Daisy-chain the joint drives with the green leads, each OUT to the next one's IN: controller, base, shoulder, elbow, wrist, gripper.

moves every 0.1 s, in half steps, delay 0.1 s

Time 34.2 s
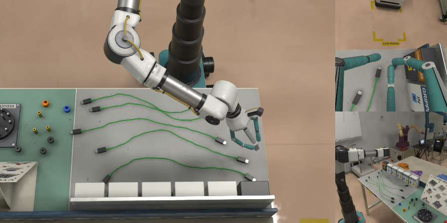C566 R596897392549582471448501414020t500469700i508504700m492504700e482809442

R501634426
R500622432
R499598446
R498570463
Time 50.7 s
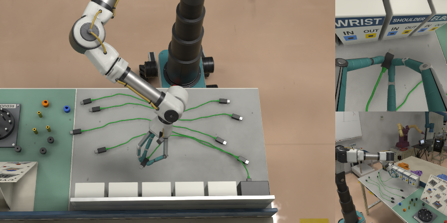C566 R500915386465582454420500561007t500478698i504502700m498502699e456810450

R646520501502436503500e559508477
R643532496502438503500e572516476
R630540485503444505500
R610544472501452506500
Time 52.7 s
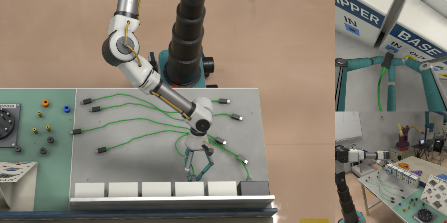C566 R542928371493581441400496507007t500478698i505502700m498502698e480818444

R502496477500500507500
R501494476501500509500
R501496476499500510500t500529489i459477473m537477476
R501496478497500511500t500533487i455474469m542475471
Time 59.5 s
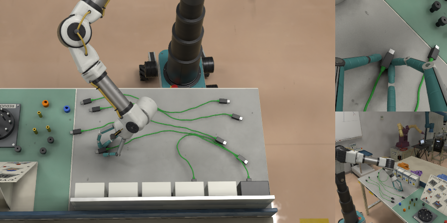C566 R458937405445582483471500596015t500471699i506503699m495503699e443821460

Rt500504500i496498500m502498500
Rt500504500
Rt500501500i497500499
R501486502t500514496i479490490m519489491
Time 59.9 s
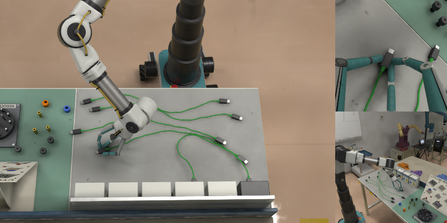C566 R458938405445582483471500596011t500475699i507502701m497502700e443821460

R501464502t500529489i462480477m535479478
R511436495500486500500t500534486i458477472m541477472
R525416484500464500500t500526491i465481479m534480479
R541414472500440500500t500524492m533480479
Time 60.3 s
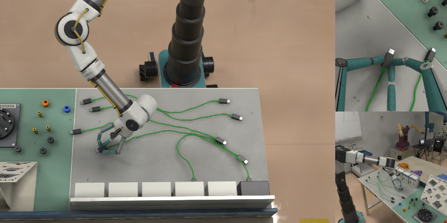C566 R458932404446582481467500594007t500479697i505502699m498502699e442818461

R552424463500424500500
R558444457498416501500e467452516
R561466455498412501500e472460515
R562486452499410503500
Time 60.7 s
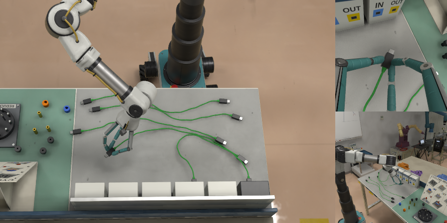C566 R467921396459582461431500573007t500478697i505502699m498502699e436810463

R561500450500408504500t500526491i463479477m535479477
R559514447500412504500
R555524440501418506500t500524492i465481479m533480479
R544530438501436506500t500526491i463479477m535479477
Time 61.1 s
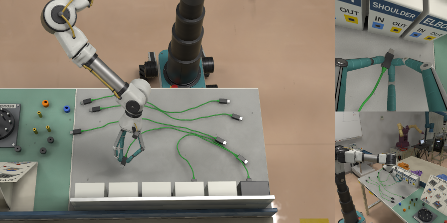C566 R479921386482582445405498530007t500478697i505502699m498502699e433806464

R529528437500458504500t500530489i459477473m539476473e527504479
R516522443499476503500t500534487i455475469m543474469e530506477
R504518450t500527490i462479476m536478476
R501510464t500524492i465481479m533480479
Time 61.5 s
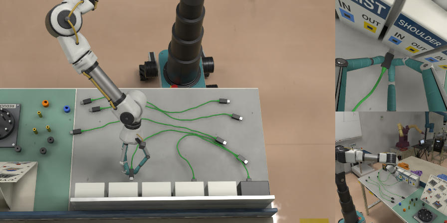C566 R484926377493582443400496507007t500479697i505502699m498502699e437807461

R502506480500498500500
hold
hold
hold
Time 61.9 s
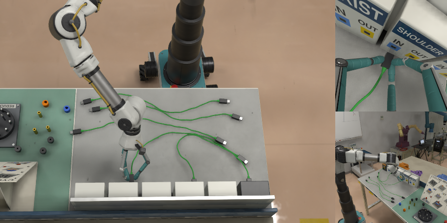C566 R484928372494582443400495504007t500478697i505502699m498502699e440807459

R502496499500502500500
R502496496502504499500
R503496493
R502496492
R501496490
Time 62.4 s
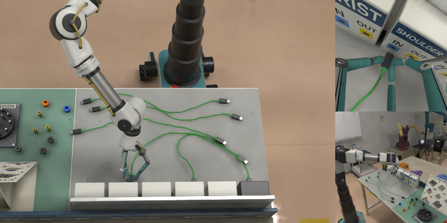C566 R484928371493582444400496506007t500478697i505502699m498502699e441808458

R502496487501500502500
R503496482500500504500
R503496479500500507500
R504496476498500508500t500526491i463479477m535478477
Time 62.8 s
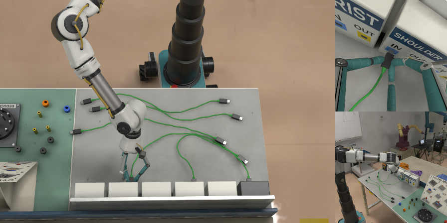C566 R484928369493583444400495506007t500478697i505502699m498502699e442808457

R504496476498502508500t500530489i459477473m540476473
R504494476499502510500t500534487i456474469m544474469
R503494482499502510500t500536485i454473467m546473466
R500496493499500503500
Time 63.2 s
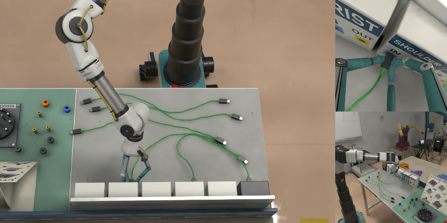C566 R484928367489582444401490506006t500479697i503502699m497502699e446808455

R498496501497500492500
R497496502
hold
hold
